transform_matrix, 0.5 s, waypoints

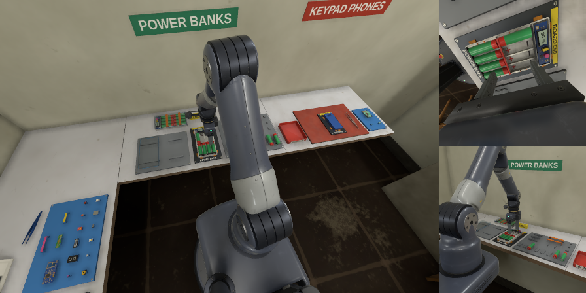R 525 19 842, 0 0 -100, 99 -11 0, 74. Base. Camera 9 132 1525, 53 -17 -83, -31 -95 0
matrix: 0.114 0.993 0.001 0.525 0.993 -0.114 -0.004 0.019 -0.004 0.001 -1.000 0.842; gripper: 0.074
base: 0.000 0.000 0.000

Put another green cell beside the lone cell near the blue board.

matrix: 0.114 0.993 0.000 0.452 0.993 -0.114 -0.006 -0.118 -0.005 0.001 -1.000 0.839
